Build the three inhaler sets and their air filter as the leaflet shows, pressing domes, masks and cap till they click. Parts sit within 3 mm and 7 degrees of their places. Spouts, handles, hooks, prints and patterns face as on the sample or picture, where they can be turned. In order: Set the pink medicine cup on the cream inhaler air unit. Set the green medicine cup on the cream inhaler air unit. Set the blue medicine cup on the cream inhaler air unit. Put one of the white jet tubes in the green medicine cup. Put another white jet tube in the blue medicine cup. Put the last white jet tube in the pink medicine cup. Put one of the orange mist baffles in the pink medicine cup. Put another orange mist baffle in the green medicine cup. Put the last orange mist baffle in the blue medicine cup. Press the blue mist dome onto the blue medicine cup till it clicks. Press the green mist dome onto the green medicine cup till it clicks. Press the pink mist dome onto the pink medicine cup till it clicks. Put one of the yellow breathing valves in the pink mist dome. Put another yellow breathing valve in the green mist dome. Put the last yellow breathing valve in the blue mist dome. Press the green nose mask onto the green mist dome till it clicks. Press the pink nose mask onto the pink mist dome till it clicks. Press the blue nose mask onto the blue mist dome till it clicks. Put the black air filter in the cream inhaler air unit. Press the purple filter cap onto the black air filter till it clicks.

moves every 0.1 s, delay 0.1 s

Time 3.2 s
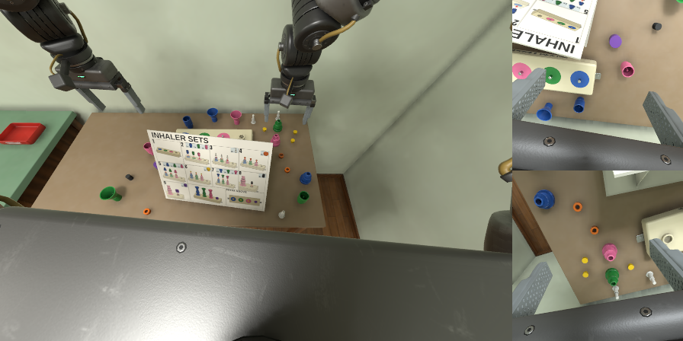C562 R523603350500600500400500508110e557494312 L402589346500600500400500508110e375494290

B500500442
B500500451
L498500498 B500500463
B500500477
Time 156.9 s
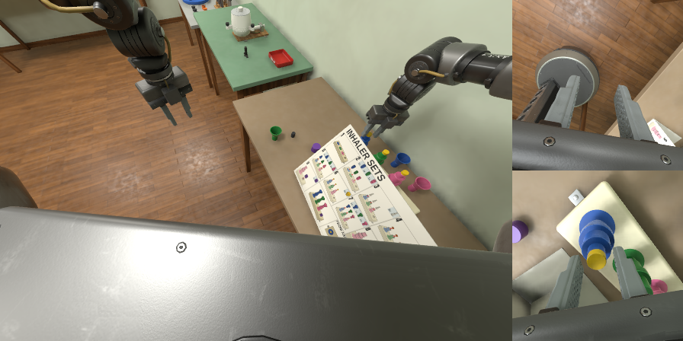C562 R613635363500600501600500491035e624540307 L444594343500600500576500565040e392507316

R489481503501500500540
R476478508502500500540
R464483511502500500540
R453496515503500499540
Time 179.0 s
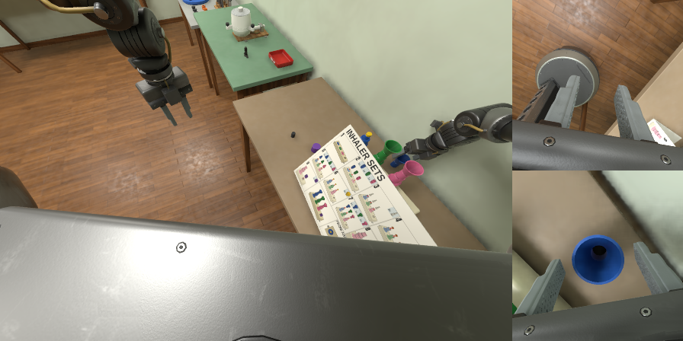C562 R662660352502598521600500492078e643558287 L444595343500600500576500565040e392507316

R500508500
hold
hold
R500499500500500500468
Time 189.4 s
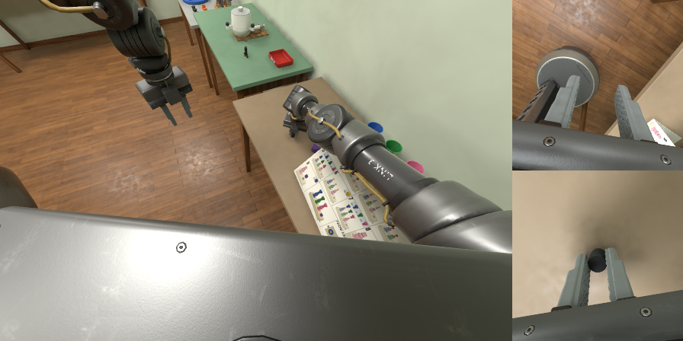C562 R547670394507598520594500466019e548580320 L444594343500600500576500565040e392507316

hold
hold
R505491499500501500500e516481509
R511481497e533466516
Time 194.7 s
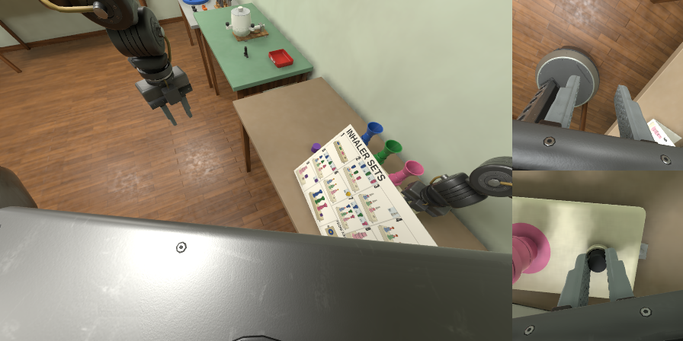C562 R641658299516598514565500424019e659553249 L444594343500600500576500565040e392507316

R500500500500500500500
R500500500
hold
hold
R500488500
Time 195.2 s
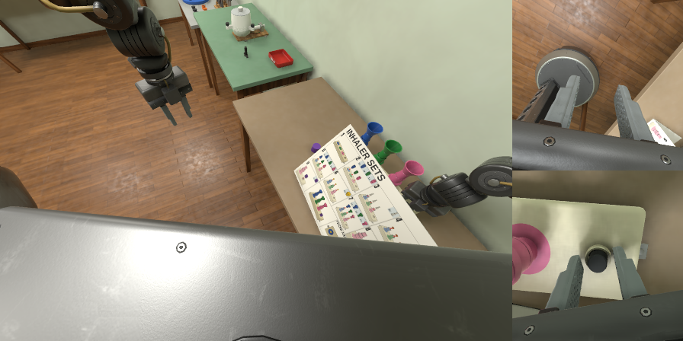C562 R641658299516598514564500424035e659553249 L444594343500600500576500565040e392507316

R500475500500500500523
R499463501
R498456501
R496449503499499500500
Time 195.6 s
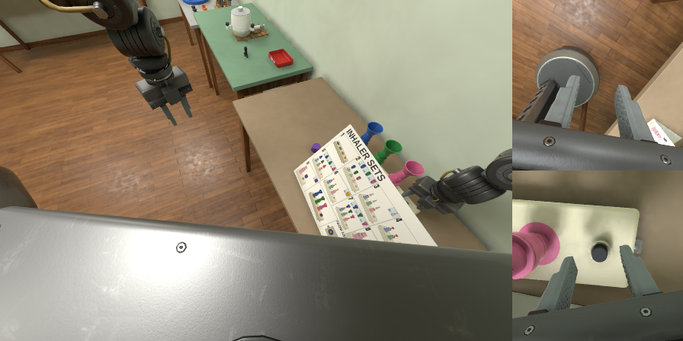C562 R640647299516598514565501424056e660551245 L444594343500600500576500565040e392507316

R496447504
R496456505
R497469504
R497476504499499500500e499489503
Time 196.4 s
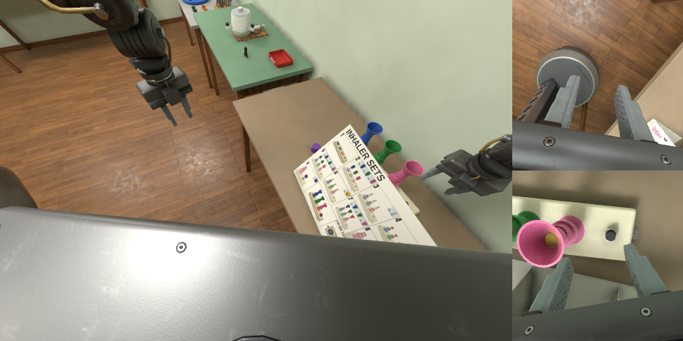C562 R636618304514598514567501426058e659541245 L444595343500600500576500565040e391507317

R464480539497492502500
R462485542497492502500
R462487542497492502500e475472551
R462487540498492503500e472474547
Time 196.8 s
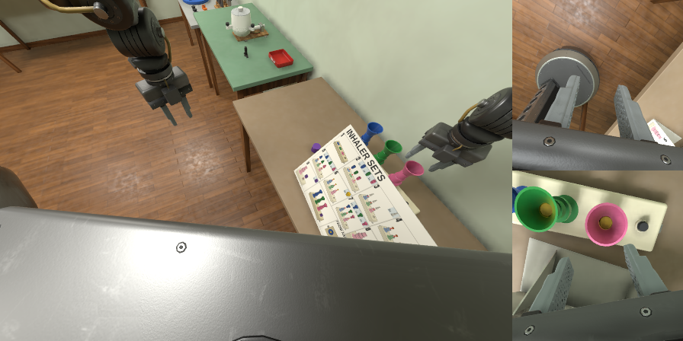C562 R620610321510599510576499435058e650525269 L444594343500600500576500565040e392507316

R462486540498491503500e470478544
R462486541498491503500
R462487541498492502500
R462487542498492502500
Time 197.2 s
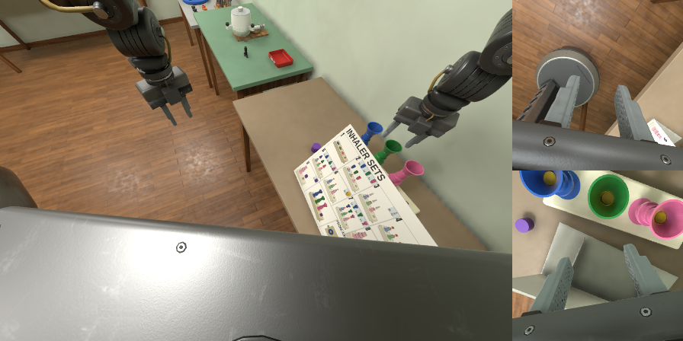C562 R607605336506599508582500443058e641519283 L444594343500600500576500565040e392507316

R462487541497491502500
R463492540497491502500
R466506537498492502500
R469522534498494501500e463512534
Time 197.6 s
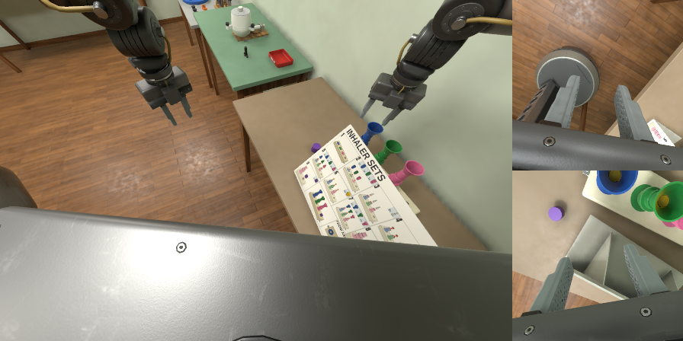C562 R591601352503600505588500453058e625515299 L444594343500600500576500565040e392507316

R474535530498494501500e466519531
R477543526499495501500e471529528
R480547523499495501500
R483550519499496501500
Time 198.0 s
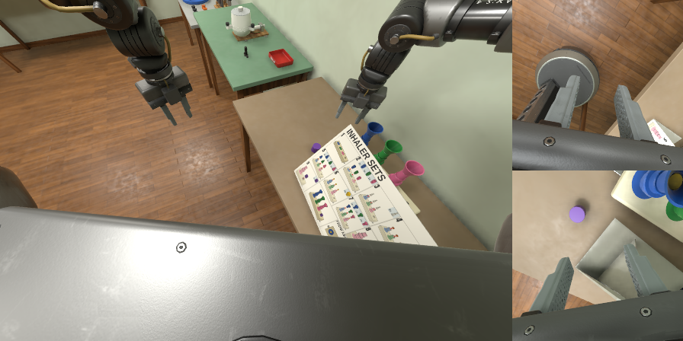C562 R580615364501600501592500461058e610523312 L444594343500600500576500565040e392507316

R488553513
R493555508500499500500
R496557506501499500500
R496556505501498500500
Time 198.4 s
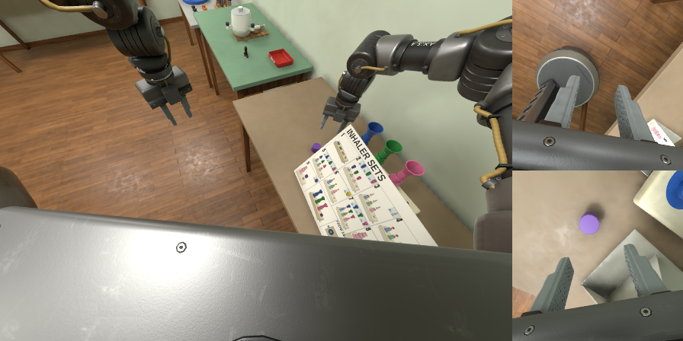C562 R575637369500600500593500464058e601538320 L444594343500600500576500565040e392507316

R497550505
R497543504500499500500
R497534503
R498524502
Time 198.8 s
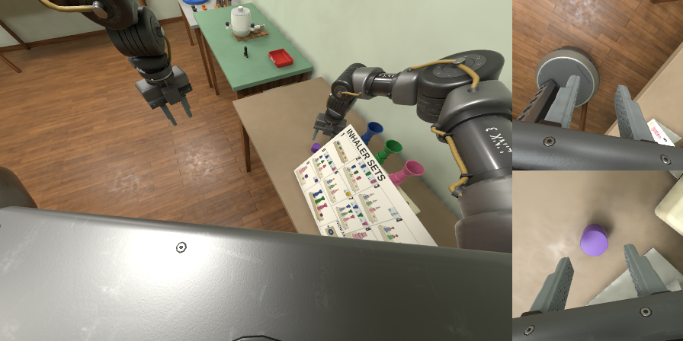C562 R573658371500600500594500466058e593556323 L444594343500600500576500565040e392507316

R499512501
hold
hold
R499511500
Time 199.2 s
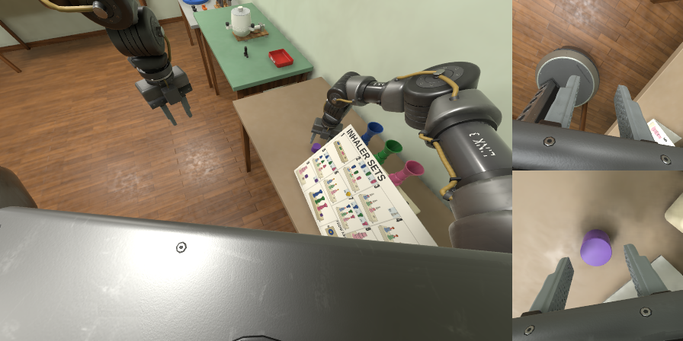C562 R573662372500600500594500466058e592558323 L444594343500600500576500565040e392507316

R498522501
R498525500
R500519500
R501511500
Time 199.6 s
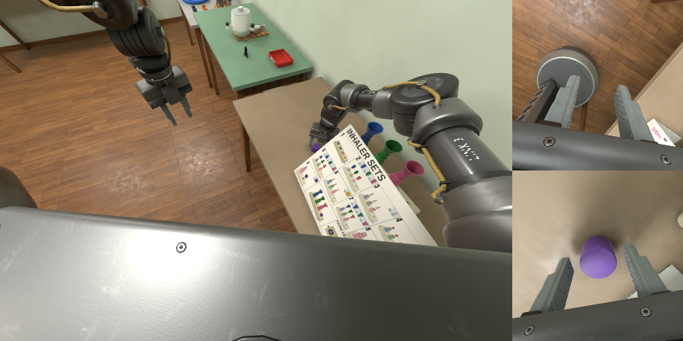C562 R572669372500600500594500466058e589564323 L444594343500600500576500565040e392507316

hold
hold
R499500499500500500468
hold
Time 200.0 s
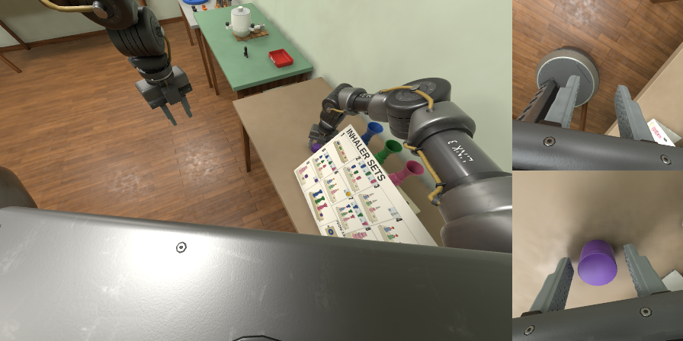C562 R572671372500600500594500466058e587566323 L444594343500600500576500565040e392507316

R500500500
hold
hold
hold
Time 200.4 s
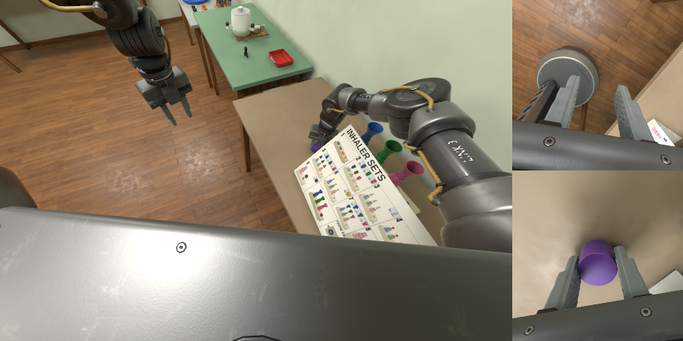C562 R572671372500600500594500466037e587566323 L444594343500600500576500565040e392507316

hold
hold
R502488499
R504475498
R509463496
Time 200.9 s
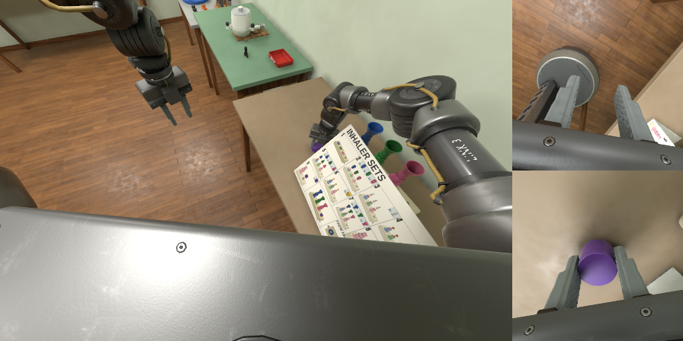C562 R573668372500600500594500466037e589565322 L444594343500600500576500565040e392507316

R514458492
R517452491
R519449490
R519447490
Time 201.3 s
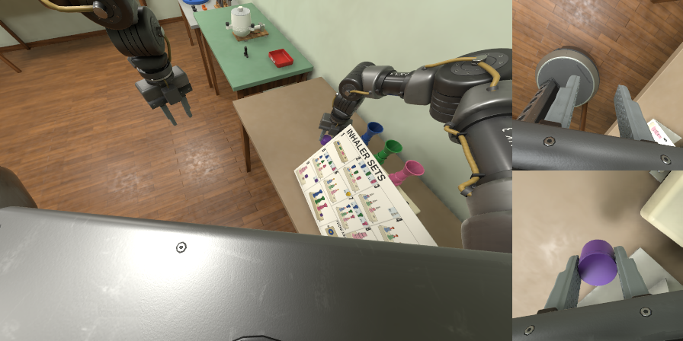C562 R578650369500600501594500466037e600552321 L444594343500600500576500565040e392507316

R520447489
R522449488
R525452486
R531456482
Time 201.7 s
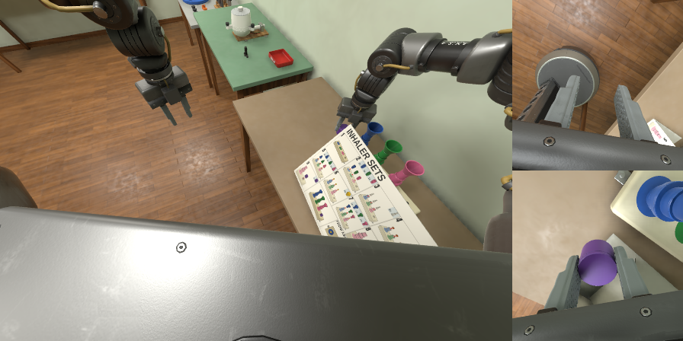C562 R587629365500600501594500466037e611537315 L444594343500600500576500565040e392507316

R536463477
R541474473
R544484469
R545493464
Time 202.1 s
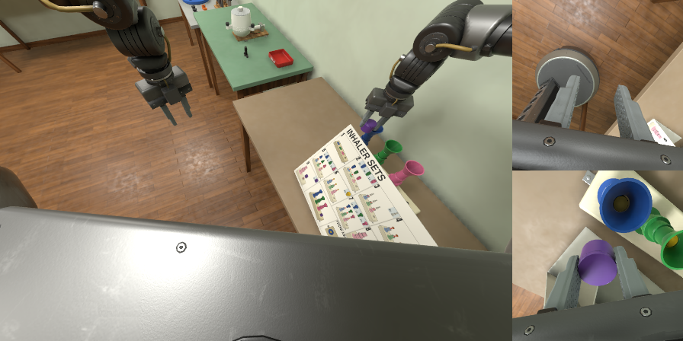C562 R602615355500600501594500466037e625527304 L444594343500600500576500565040e392507316

R542498461
R539500458
R537500455
R532500453
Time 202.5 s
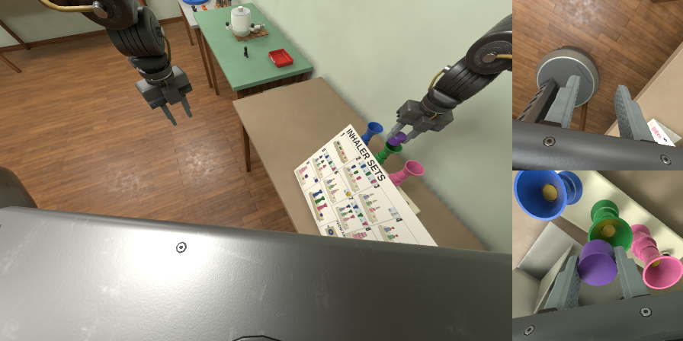C562 R619614339500600501594500466037e640527287 L444594343500600500576500565040e391507316

R530500451
R528500449e525508449
R525502448e522511448
R522509451e519517450
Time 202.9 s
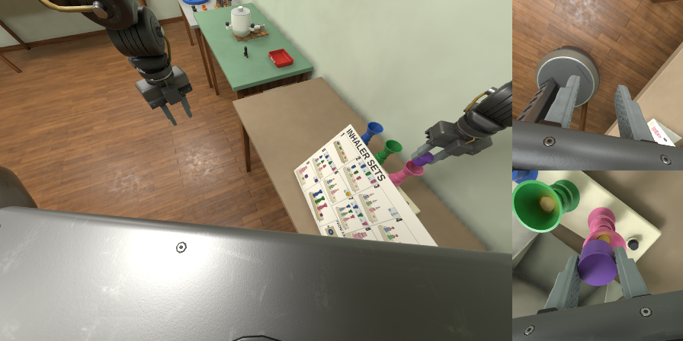C562 R633615316500600501594500466037e655532261 L444594343500600500576500565040e392507316

R518519456
R513535469
R508548481
R505551488
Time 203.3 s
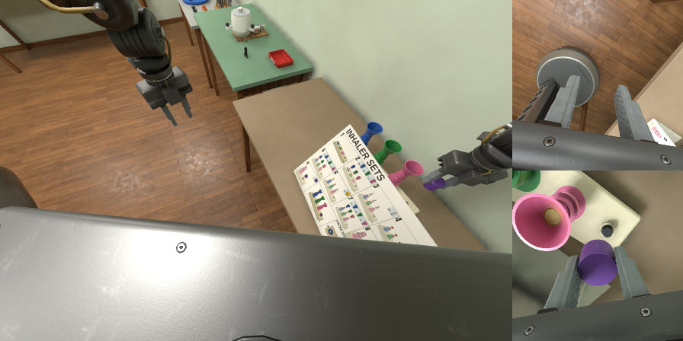C562 R639625304500600500594500466037e659539250 L444594343500600500576500565040e392507317

R504545491
R503536492
R502526493e501513499
R501514496e500509499
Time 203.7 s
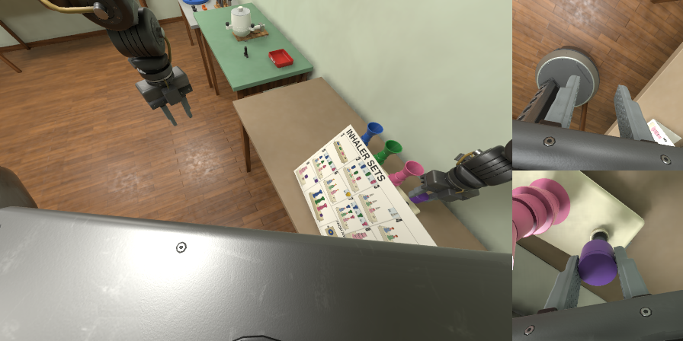C562 R640644299500600500594500466037e659546249 L444594343500600500576500565040e392507316

R500505499e500505499
hold
hold
hold
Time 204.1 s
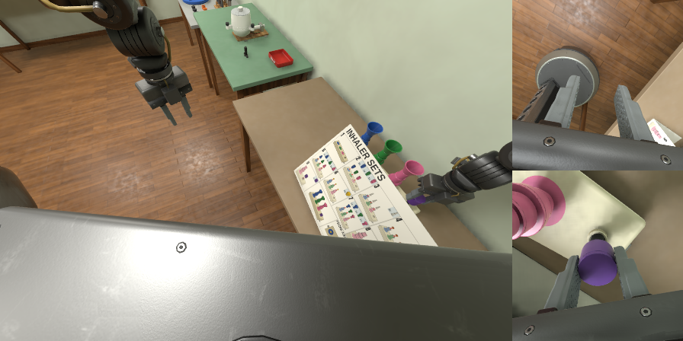C562 R640645299500600500594500466037e659547249 L444594343500600500576500565040e392507316

R500511500
R500522499e499509507 Le500499500
R500523499e498511507
R500517500
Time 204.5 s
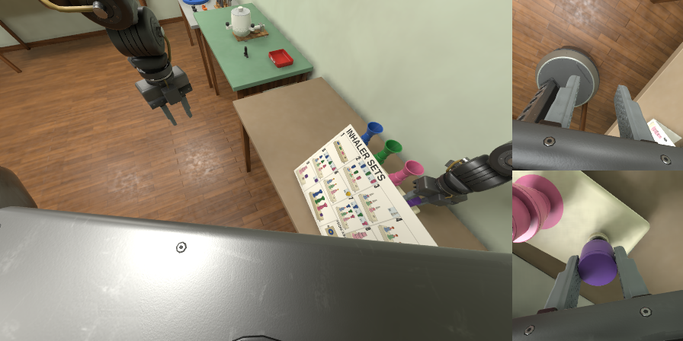C562 R640651299500600500594500466037e659549250 L444594343500600500576500565040e392507316

R500514500
R500513500
R499511500
R499509500
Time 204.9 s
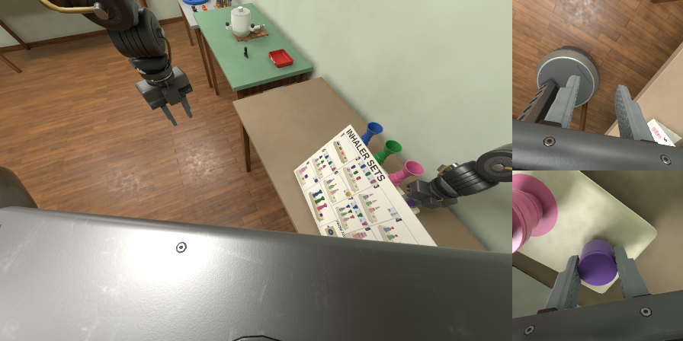C562 R640657299500600500594500466037e659552252 L444595343500600500576500565040e392507316

R500506500
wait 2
R500500500
hold
R500503500
R500508500
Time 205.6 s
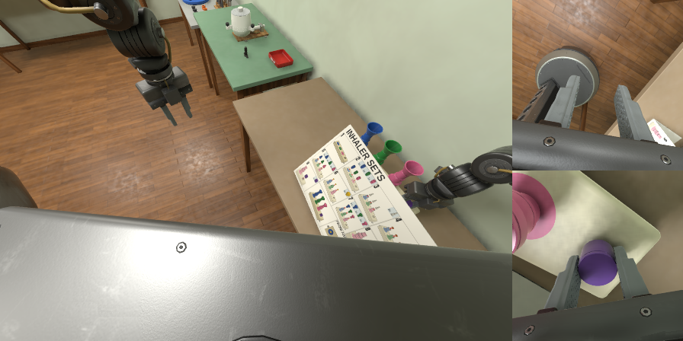C562 R640659299500600500594500466037e658552253 L444595343500600500576500565040e392507316

R500513500
R500516500
R500517500
hold
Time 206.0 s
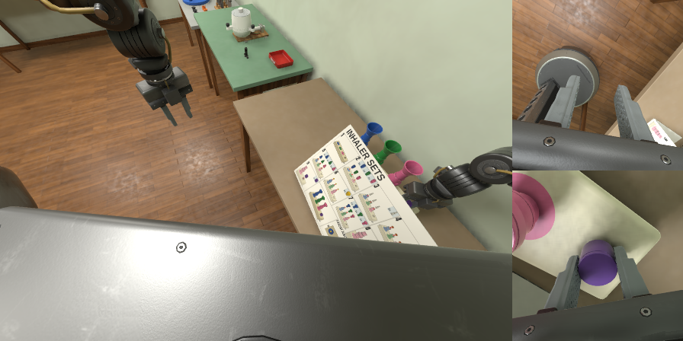C562 R641659300501600501594500466037e659553255 L445595343500600501576499565040e393507317

R500511500
R500503500
R500500500
hold
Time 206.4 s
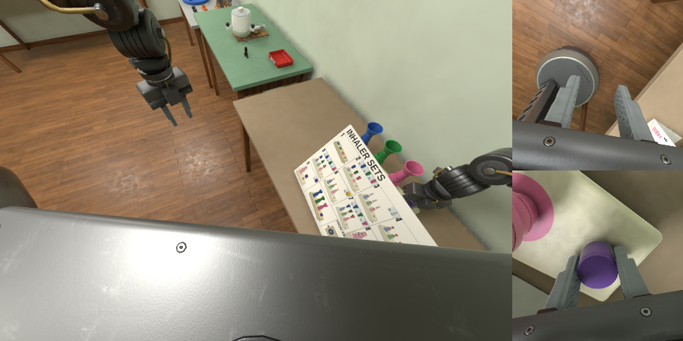C562 R641660299500600501594500466037e659553254 L444595343500600500576500565040e392507317

hold
hold
hold
R500499501
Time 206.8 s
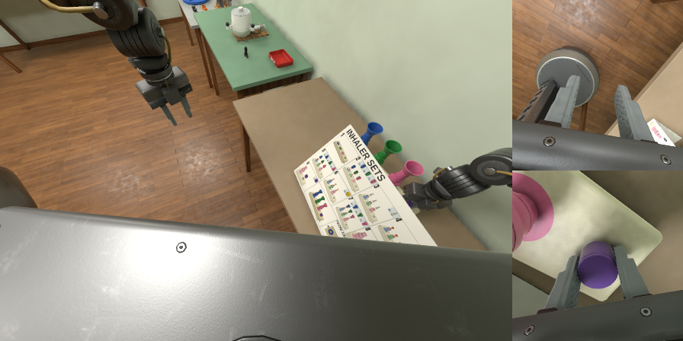C562 R641660299501600501594500466037e658553254 L444594343500600500576500565040e392507316

R500498501
hold
hold
R500499501499500500516
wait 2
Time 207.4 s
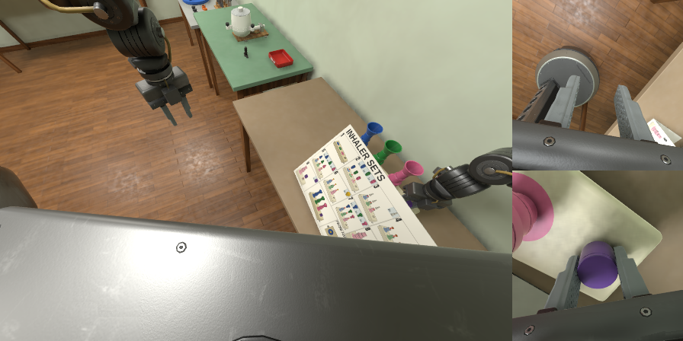C562 R640660299500600500594500466037e658553254 L444594343500600500576500565040e392507316

hold
hold
hold
hold
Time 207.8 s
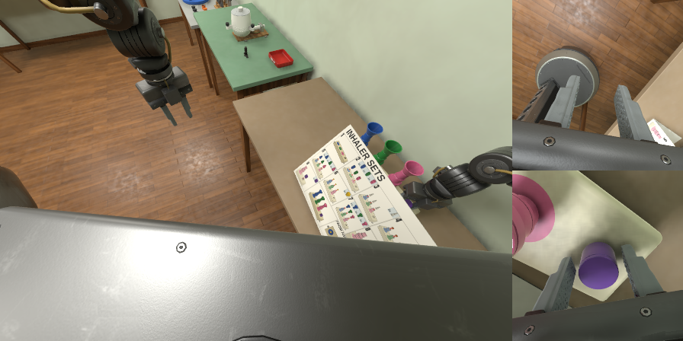C562 R640660299500600500594500466053e658553254 L444595343500600500576500565040e392507316

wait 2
R499490499
R500478498
R502468494
R505464487500500500517
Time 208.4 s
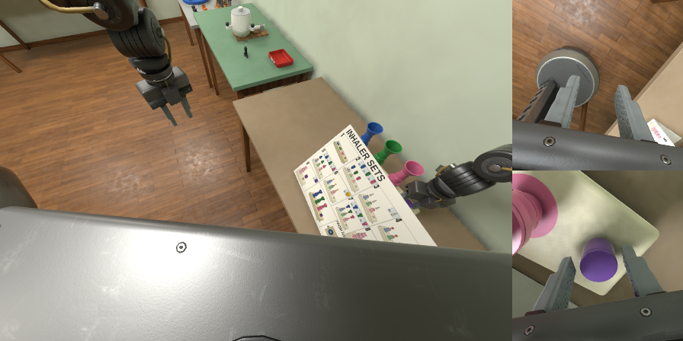C562 R640656299500600500594500466053e659552252 L444595343500600500576500565040e392507316

R507463483
R508465482
R507471484
R505478488
